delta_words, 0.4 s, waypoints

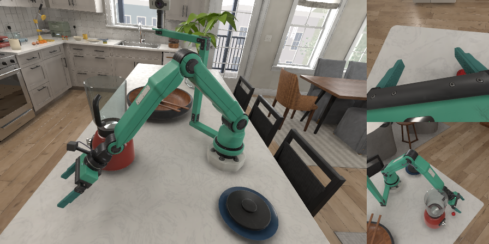R -340 524 416, -70 64 -32, -41 0 91, 110. Camera 585, 4 50 86, 100 -9 0

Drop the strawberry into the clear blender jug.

R left 10 down 12 away 27 tipaway 1 cw 2 tipright 2
